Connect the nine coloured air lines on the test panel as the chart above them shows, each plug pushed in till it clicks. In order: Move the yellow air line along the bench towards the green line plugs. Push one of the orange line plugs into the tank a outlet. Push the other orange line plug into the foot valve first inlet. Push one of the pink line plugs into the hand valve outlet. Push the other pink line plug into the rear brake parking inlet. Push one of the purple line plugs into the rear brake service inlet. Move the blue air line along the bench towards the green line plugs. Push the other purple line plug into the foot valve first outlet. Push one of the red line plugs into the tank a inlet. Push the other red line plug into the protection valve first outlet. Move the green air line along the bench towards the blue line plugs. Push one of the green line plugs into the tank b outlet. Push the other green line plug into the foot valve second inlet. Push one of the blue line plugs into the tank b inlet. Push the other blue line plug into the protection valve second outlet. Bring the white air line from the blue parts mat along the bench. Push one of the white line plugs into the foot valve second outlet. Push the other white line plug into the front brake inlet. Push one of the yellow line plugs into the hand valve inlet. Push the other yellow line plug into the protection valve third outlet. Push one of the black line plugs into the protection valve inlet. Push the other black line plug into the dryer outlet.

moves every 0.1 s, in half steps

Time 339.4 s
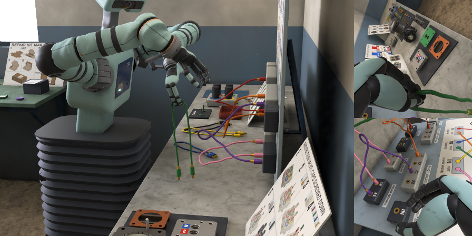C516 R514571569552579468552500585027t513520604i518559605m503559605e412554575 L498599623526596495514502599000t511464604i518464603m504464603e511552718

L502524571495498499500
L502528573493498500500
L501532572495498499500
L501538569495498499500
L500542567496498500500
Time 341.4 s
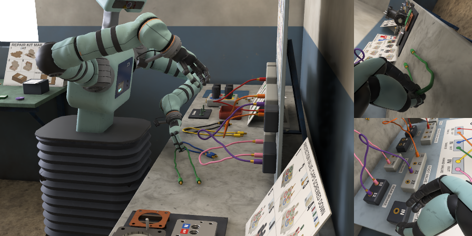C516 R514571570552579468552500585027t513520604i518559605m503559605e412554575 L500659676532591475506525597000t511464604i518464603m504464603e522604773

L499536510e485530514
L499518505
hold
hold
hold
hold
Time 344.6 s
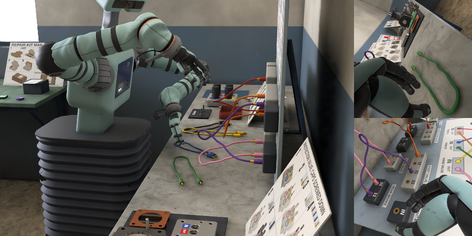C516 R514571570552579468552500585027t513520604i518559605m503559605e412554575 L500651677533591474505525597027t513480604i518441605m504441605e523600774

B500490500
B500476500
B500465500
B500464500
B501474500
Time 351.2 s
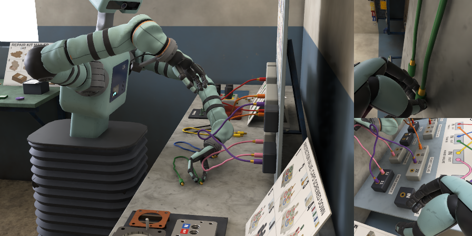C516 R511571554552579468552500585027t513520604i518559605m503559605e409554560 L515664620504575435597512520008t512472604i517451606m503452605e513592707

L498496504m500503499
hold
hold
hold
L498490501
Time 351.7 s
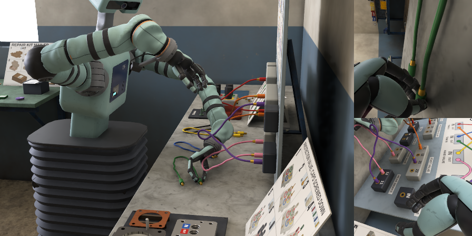C516 R511571554552579468552500585027t513520604i518559605m503559605e409554560 L515664620504575434597512520008t512472604i518451605m503452605e513592707

L497482502
L487474505
L475470508
L464478510
L453490511
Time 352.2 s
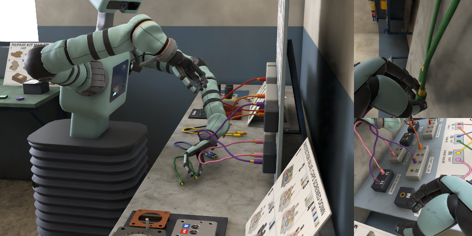C516 R511571554552579468552500585027t513520604i518559605m503559605e409554560 L510659621504575434597512520008t512472604i518451605m503452605e516586710

L443496513
L438494513
L456484512
L480468510
L493442516
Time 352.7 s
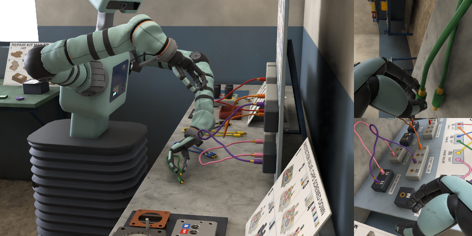C516 R511571554552579468552500585027t513520604i518559605m503559605e409554560 L499656624505575434597512520008t512472604i519451605m503452605e518581714

L498420524
L508410533t502486495i499511496m501504498
L517410541t502484495i498512496
L526414547t503482494i498513495m500505498
L533418552t503481493
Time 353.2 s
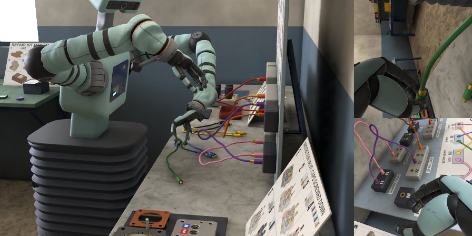C516 R511571554552579468552500585027t513520604i518559605m503559605e409554560 L501635632505575434597511520008t512472604i518451606m504452605e521562726

L541422553i499514494
L546426554
L550432556
L555438561501498502500e490462550
L559444560500488500500e488464554
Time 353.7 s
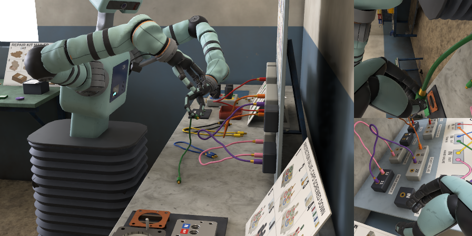C516 R511571554552579468552500585027t513520604i518559605m503559605e409554560 L515614648505575434597512521008t512472604i517451606m503452605e519548741

L561448559502476499500
L565454562503464498500
L566464561504454495500
L571478558504450495500
L574492554505450497500
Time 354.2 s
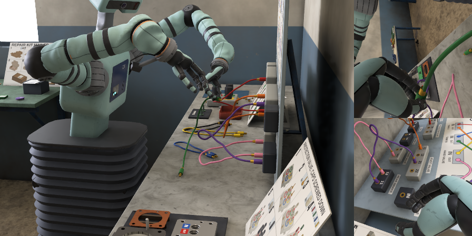C516 R511571554552579468552500585027t513520604i518559605m503559605e409553560 L532604663527576441586509550008t512472604i517451606m503452605e513539759

L576510550505450497500
L577528543504450495500
L570546535505450497500
L562560526505450497500
L556572516505450497500
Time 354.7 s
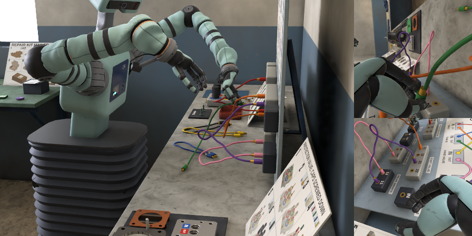C516 R511571554552579468552500585027t513520604i518559605m503559605e409553560 L556614675553577466550504587008t512472604i517451606m503452605e514541763

L549578508506450499500
L536574502506458499500t502482493
L527566498503470498500
L515548498501484497500
L507528500
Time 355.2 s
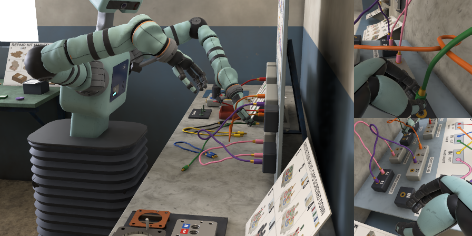C516 R511571554552579468552500585027t513520604i518559605m503559605e409553560 L566633677562578488518500598008t511472604i517451606m503452605e520553757

L503512501t502485495i500513495m501504498
Lt502488496i501511496m501503498
hold
hold
Li499510496
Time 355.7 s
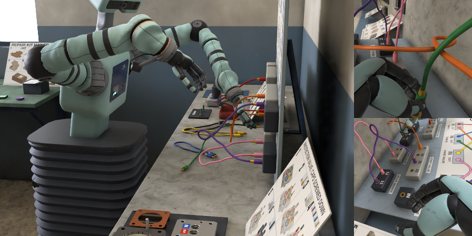C516 R511571554552579468552500585027t513520604i518559605m503559605e409553560 L567635677562578488518500598008t511472604i519451606m504451605e520555757

hold
hold
L502496499499494498500
L506496494499490494500t504487497
L508496493499488491500
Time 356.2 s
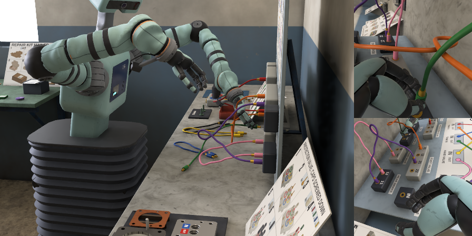C516 R511571554552579468552500585027t513520604i518559605m503559605e409553560 L567635676563577490516500599008t510472604i519451606m504451605e521556756

L509498495499488494500
L507498496500492496500
L506496499
L507496500
L508496502
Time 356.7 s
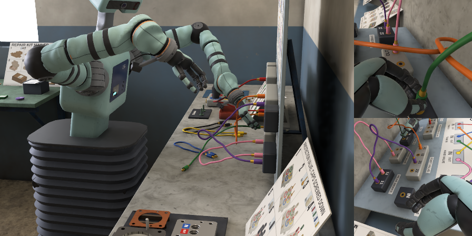C516 R511571554552579468552500585027t513520604i518559605m503559605e409553560 L570635675567574494509500600008t511472605i519451606m504451604e521557754

L505496501
hold
Lt504484494i498511496
Lt504482493i498512495m500504499
Lt504477490i498516493m500506498
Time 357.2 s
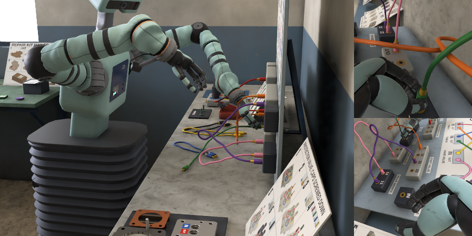C516 R511571554552579468552500585027t513520604i518559605m503559605e409553560 L571635674567574494509500600008t512472605i519451606m504452604e521557754

L504498502t505467482i497524488m500510495
L507498500t506465479i497526486m500512494
L510498501t506464479i496527486m501513494
L513500502t506466480i496528485
L513502502i497529484
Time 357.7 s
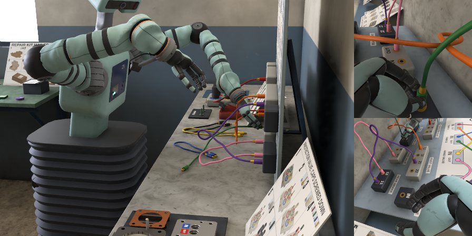C516 R510571554552579468552500585027t513520604i518559605m503559605e409553560 L572634674567574494509500600006t513469604i519450606m504452605e522557753

L514502503
L516504504
hold
L517504506
L518506508
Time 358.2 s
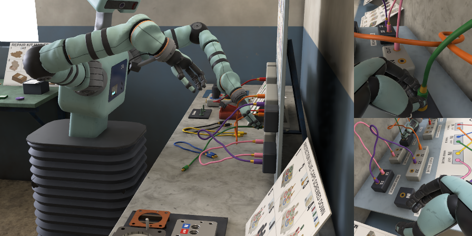C516 R510571554552579468552500585027t513520604i518559605m503559605e409553560 L573634674567574494509500600006t514469604i519450606m505451605e522557753

L518506508
L518504508
hold
L518506508
hold
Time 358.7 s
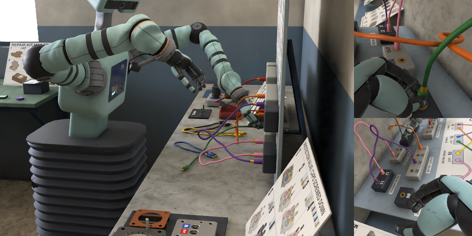C516 R510571554552579468552500585027t513520604i518559605m503559605e409553560 L573634674567574493510500600006t514469604i519450606m505451605e522557753

hold
hold
L518506510
L521506511
L521506511
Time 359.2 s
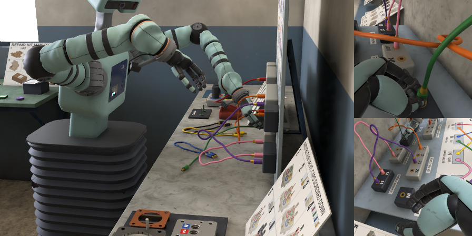C516 R510571554552579468552500585027t513520604i518559605m503559605e409553560 L574634674567574493510500600005t512468603i519450606m505450606e522558753

hold
L516504511
hold
hold
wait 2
L510504508
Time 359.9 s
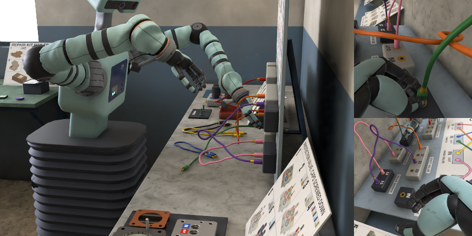C516 R510571554552579468552500585027t513520604i518559605m503559605e409553560 L574634675567574493510500600005t512468603i519450606m505450606e522558753

L505504504
L498502501
L495502499
hold
L496500500
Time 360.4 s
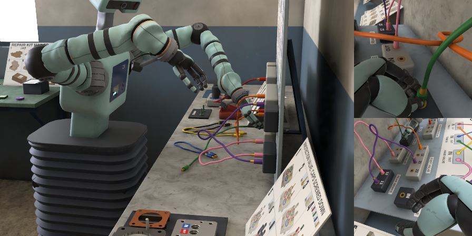C516 R511571554552579468552500585027t513520604i518559605m503559605e409553560 L574634674567574494509500600005t510468603i519450606m505450606e522557753

Li497528485m499515492
hold
Lt506474488i498521490m501511495
Lt502491497i499508497m503503499
Lt500501500i500499500m504497502
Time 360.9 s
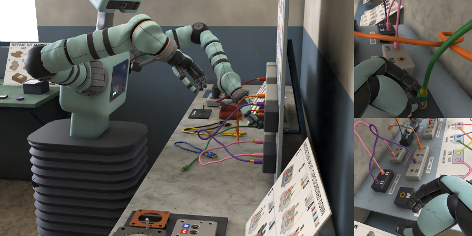C516 R511571554552579468552500585027t513520604i518559605m503559605e409553560 L574634674567574494509500600004t510468603i518450606m502453604e522557753

Lm502496501
Lt500501500i500498500m501495501
Lt501501499i500498499m501496500
Lt501505500i500493499m500494500
Lt503511501i500491500m500492500
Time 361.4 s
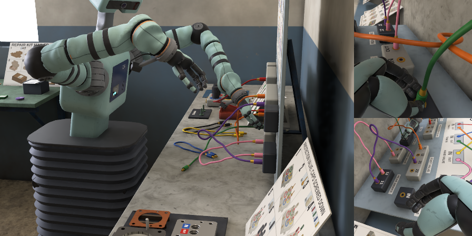C516 R511571554552579468552500585027t513520604i518559605m503559605e409553560 L573635674567574494509500600013t509472603i518447605m505447606e522557753

Lt504512501i500493500m499494500
Lt503507501i500497500
Lt501501501
Li499501500
L498496504t500498500
L491486508
